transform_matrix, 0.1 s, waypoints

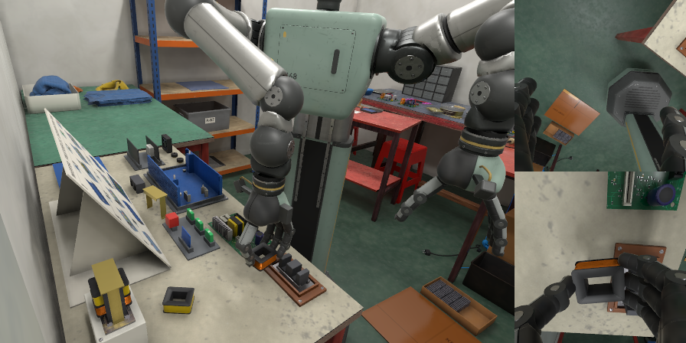R 519 56 72, 0 0 -100, -94 35 0, 46, tips 0 -33 144, 23 28 146, 0 30 147, -23 29 146. L 424 366 190, 0 0 -100, 0 -100 0, 126, tips 0 76 145, 23 -74 147, 0 -74 147, -23 -74 147. Base. Camera 990 237 495, -83 -36 -43, -43 90 6
right matrix: -0.348 -0.937 0.003 0.519 -0.937 0.348 0.002 0.056 -0.003 -0.002 -1.000 0.072; gripper: 0.046; thumb: 0.000 -0.033 0.144; index: 0.023 0.028 0.146; middle: 0.000 0.030 0.147; ring: -0.023 0.029 0.146
left matrix: 1.000 0.000 -0.002 0.424 0.000 -1.000 -0.002 0.366 -0.002 0.002 -1.000 0.190; gripper: 0.126; thumb: 0.000 0.076 0.145; index: 0.023 -0.074 0.147; middle: 0.000 -0.074 0.147; ring: -0.023 -0.074 0.147
base: 0.000 0.000 0.000

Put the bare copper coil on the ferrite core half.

right matrix: -0.481 -0.877 0.003 0.484 -0.877 0.481 -0.002 0.117 0.000 -0.003 -1.000 0.073; gripper: 0.032; thumb: 0.000 -0.012 0.138; index: 0.023 0.016 0.144; middle: 0.000 0.017 0.144; ring: -0.023 0.018 0.144
left matrix: 1.000 0.000 0.000 0.425 0.000 -1.000 -0.001 0.366 0.000 0.001 -1.000 0.190
